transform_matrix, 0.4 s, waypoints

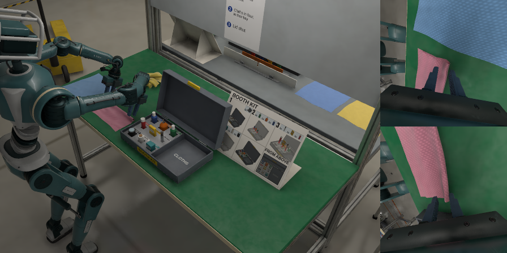R 483 -115 844, -44 1 -90, 90 0 -44, 27. L 484 105 844, -44 0 -90, 90 1 -44, 27. Base. Camera -400 -1443 2094, 54 54 -65, 71 -70 1
right matrix: 0.007 0.899 -0.438 0.483 1.000 -0.002 0.012 -0.115 0.010 -0.438 -0.899 0.844; gripper: 0.027
left matrix: -0.010 0.900 -0.437 0.484 1.000 0.011 0.000 0.105 0.005 -0.437 -0.900 0.844; gripper: 0.027
base: 0.000 0.000 0.000

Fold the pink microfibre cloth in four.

right matrix: 0.004 0.965 -0.262 0.491 1.000 -0.002 0.007 -0.116 0.007 -0.262 -0.965 0.876; gripper: 0.034
left matrix: -0.010 0.964 -0.267 0.492 1.000 0.011 0.003 0.105 0.006 -0.267 -0.964 0.875; gripper: 0.034
base: 0.000 0.000 -0.001
